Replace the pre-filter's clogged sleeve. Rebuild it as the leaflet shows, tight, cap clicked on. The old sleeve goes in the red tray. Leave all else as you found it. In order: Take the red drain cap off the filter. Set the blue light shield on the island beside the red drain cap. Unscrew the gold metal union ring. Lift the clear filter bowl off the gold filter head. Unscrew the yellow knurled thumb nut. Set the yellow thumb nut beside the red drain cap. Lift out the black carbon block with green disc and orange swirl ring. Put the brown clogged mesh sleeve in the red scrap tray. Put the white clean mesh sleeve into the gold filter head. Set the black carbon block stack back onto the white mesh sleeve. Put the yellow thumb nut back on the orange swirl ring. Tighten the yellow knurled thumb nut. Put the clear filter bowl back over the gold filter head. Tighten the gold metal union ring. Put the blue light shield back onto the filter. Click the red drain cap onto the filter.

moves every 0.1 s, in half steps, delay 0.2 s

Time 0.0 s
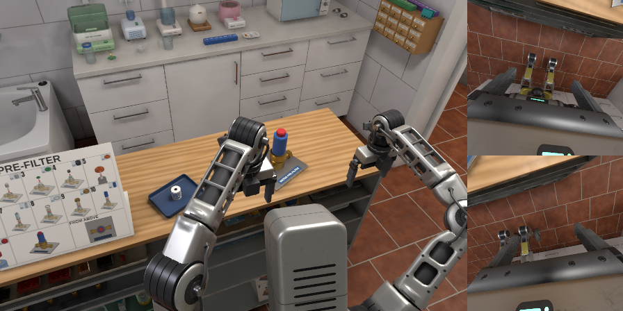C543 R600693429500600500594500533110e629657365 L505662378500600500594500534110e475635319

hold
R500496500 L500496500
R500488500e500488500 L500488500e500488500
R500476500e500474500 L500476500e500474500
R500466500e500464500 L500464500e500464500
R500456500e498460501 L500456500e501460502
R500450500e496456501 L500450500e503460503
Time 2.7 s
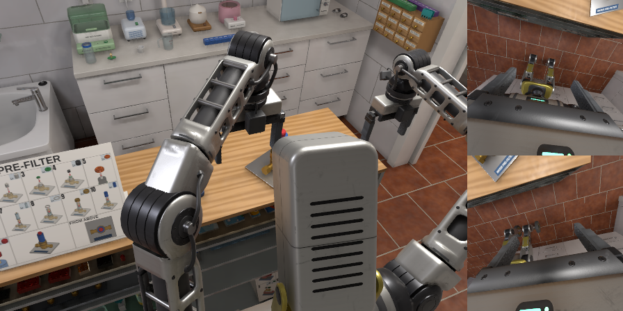C543 R600651429500600500594500533110e629615365 L505619378500600500594500534110e475593318

R500498500 L500500500
hold
R498498501501502502500
R494496500502504506500
R491496498505504509500e506498490
R489494499506506513500e508496485
R487492497504508515500e510496485
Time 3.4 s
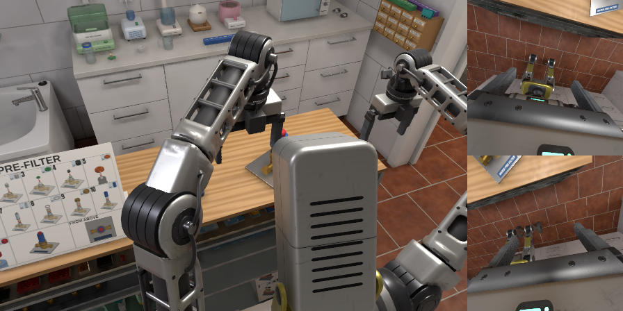C543 R599651429497600501595502532110e629615365 L505620378500600500594500534110e475593319

R485490498505510519500e512498482
R481488497506512523500e513500480
R478484496507514525500e515500477
R476480496506516529500e516500475
R474476497507518533500e519500472
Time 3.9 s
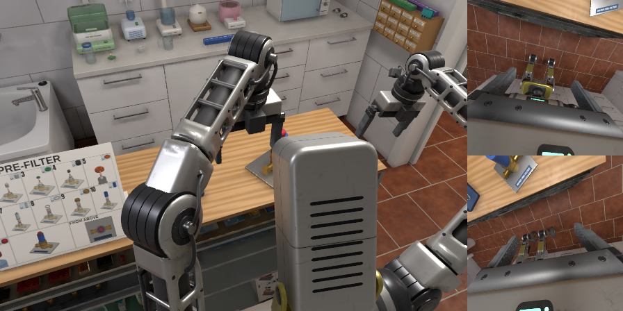C543 R595648428480598508596518523110e632614360 L505619378500600500594500534110e475593319

R472470497506520538500e521502470
R470464496505522542500e521506470
R470460496502524545500e522508467
R472452497501524549500e524510467
R477444498500526554500e526514464
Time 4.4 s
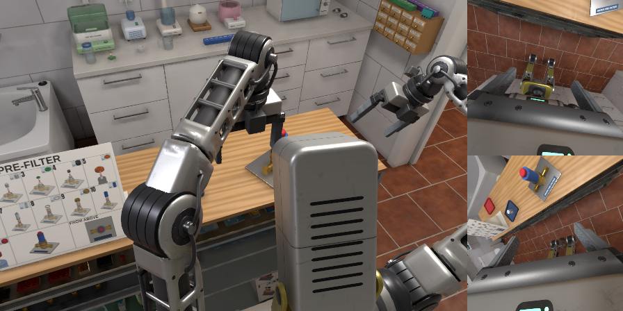C543 R587640427450584520586550507110e637615352 L505619378500600500594500534110e475593319

R481436497495528557500e525518462
R487430497492530562500e525520462
R493426498489530567500e527524462
R504420499486528570500e528528464
R515418502482528573500e526530466
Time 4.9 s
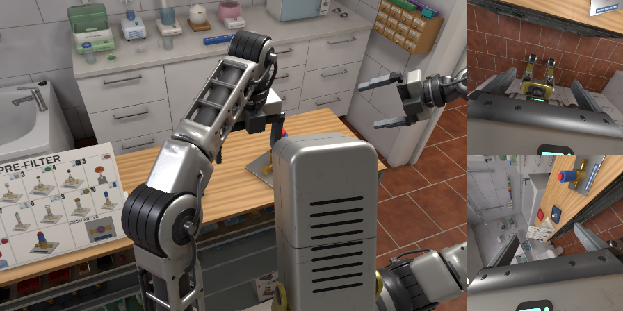C543 R582623427420548537546588486110e644619342 L505619378500600500594500534110e475593319

R528420503477526577500e526534466
R540424504472524582500e525538469
R552432507469522585500e523542471
R563442510465518586500e522546475
R570456514459514588500
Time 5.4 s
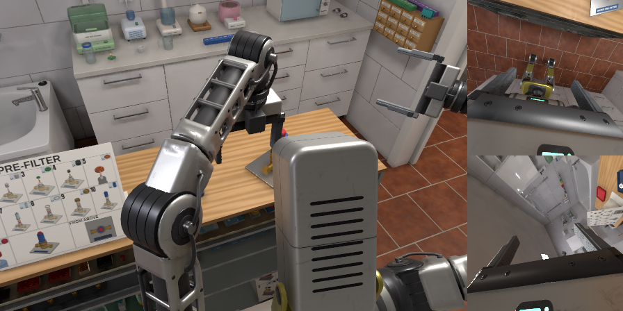C543 R589601427416493555470588464110e651627332 L505619378500600500594500534110e475593319

R575474517454510589500
R574494522452506590500
R569516525447502589500
R557538526443496588500
R542556526440492586500
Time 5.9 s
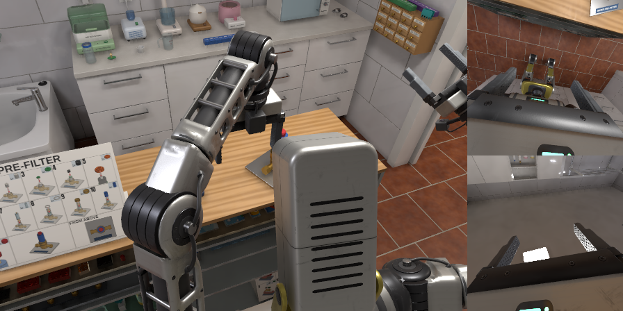C543 R609594431446459574416514447110e656641327 L505619378500600500594500534110e475593319

R521574525437488583500
R499588521432484578500e506548509
R484584519427478584500e505542517
R482550519428476594500e501528535
R493508519433482597500e498512546
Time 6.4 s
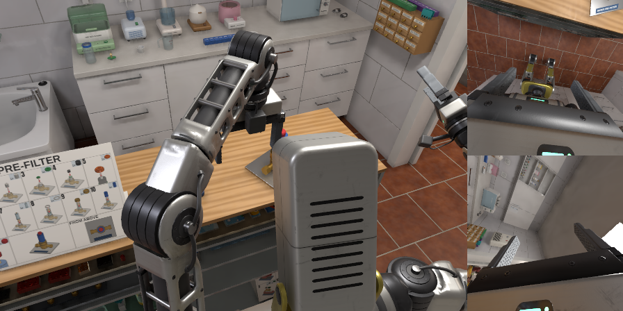C543 R615613438466475591450423460110e659655327 L505619378500600500594500534110e475593319

R495484514438484593500e495504551
R491478505439482591500e493502552
R482478496439480589500
R471486491437480583500
R455512495430480573500
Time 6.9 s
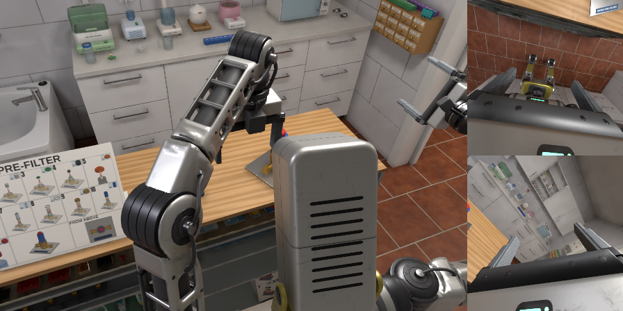C543 R612613441460499592539409516110e659659339 L505619378500600500594500534110e475593319

R438554508424480558500e485500560
R422590517420486542500
R415600515417492529500
R418598503418496520500e471492562
R426588493423502512500e474478548 Le497494497
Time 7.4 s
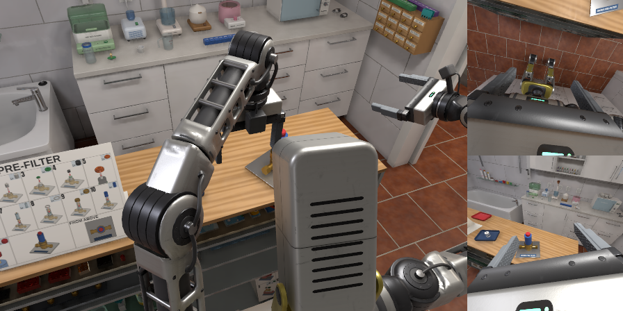C543 R596626443440530574570475567110e655659354 L505619378500600500594500534110e475593319

R436580484426508503500e474472540
R442576476424514495500e469468546
R453566473433518489500e469466539
R470558473443522486500e473468530
R482546472448524483500e474468526
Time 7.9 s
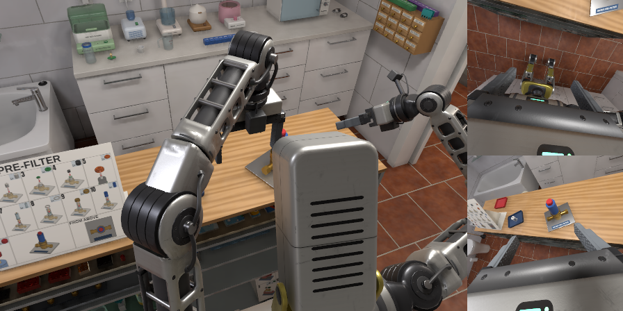C543 R578648440440568543575528560110e648654368 L505619378500600500594500534110e475593318

R490538472453526479500e473462522
R495532474461528477500e474460517
R503524474467530476500e475466515
R510518477471530477500e478468510
R513514478475530478500e479468508
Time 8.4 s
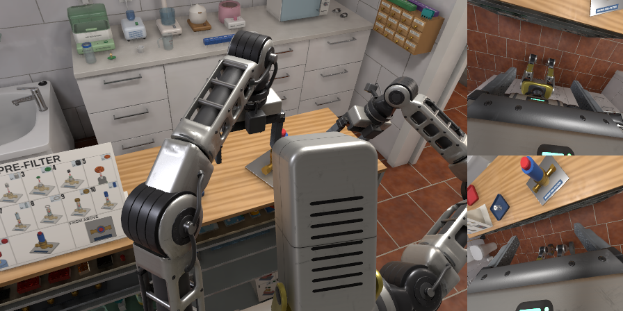C543 R574660432463591520591533524110e640644375 L505619378500600500594500534110e475593319

R513510480480528479500e481468505
R516506483482526480500e483472505
R517502485487524481500e484476502
R515500488489522482500e486478502
R513498488491520484500e488482501
